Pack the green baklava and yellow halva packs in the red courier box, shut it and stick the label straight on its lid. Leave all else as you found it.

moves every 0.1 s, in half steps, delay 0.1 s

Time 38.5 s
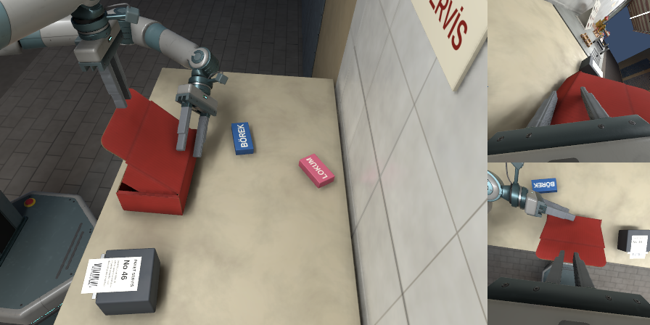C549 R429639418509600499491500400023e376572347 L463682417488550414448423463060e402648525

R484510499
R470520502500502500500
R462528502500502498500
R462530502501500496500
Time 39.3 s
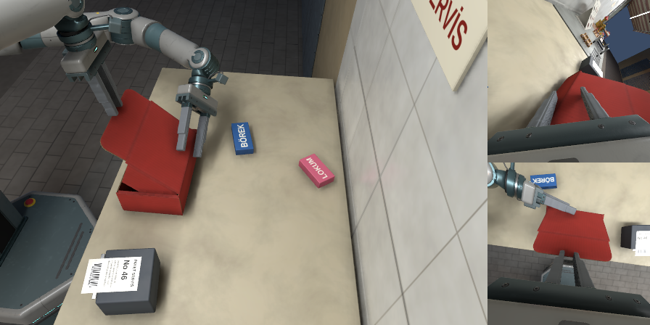C549 R422646418517599498491500400022e374571343 L463682416488550414448423463059e402648525

R470542502495500454500
R472546502495500452500
R476550501496500450500
R482554500496500450500
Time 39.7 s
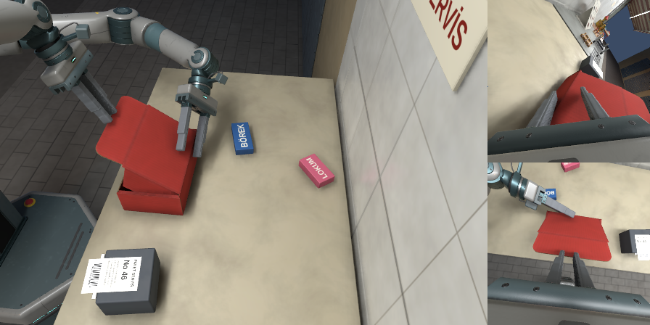C549 R417652419541591495490499400022e368563344 L463682417488550414447423463060e402648525

R489556498496500452500
R498558498495500456500
R508558498497500464500e524512569 L493498497500500502500
R518556496496500472500e535526560
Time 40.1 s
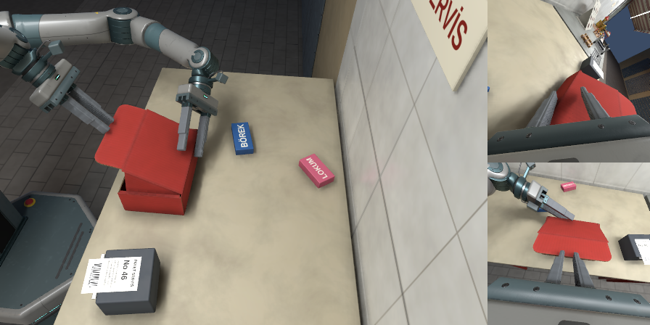C549 R414660419563577494490500400022e365559353 L464682417489550414447424463060e403648525

R528554496498500482500e539534543
R532552496e542540526
R532548496500500498500e538540509
R532542496501500506500e534538497
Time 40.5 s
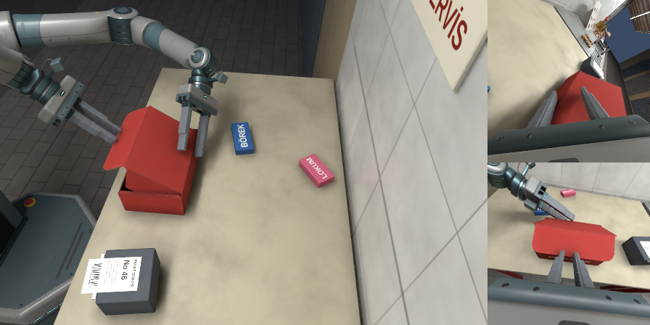C549 R417669419570571494491500400022e370562361 L464682417489550414447424462060e402647525

R534534495500502512500e529534484
R534526495501502514500e524528477
R532518496501500514500e518524476 L491498498
R529512494501500514500e514520477 L489498498500504500500
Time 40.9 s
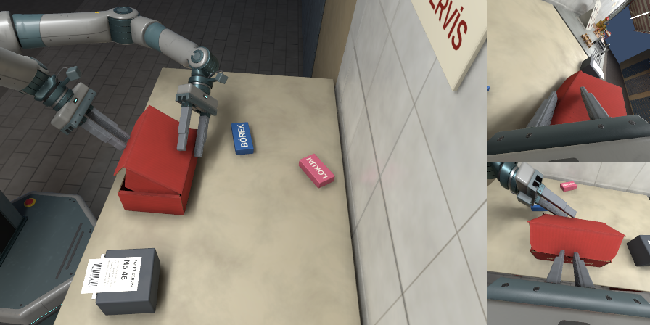C549 R422675418565575494491500400022e374567359 L463682417489550414447424462060e402647525

R522510496e513518485 L489498498499506496500
R516512497e513518493 L487500498498508490500
R505518497e515518501 L487500498497510486500
R504520497 L487500498496512482500
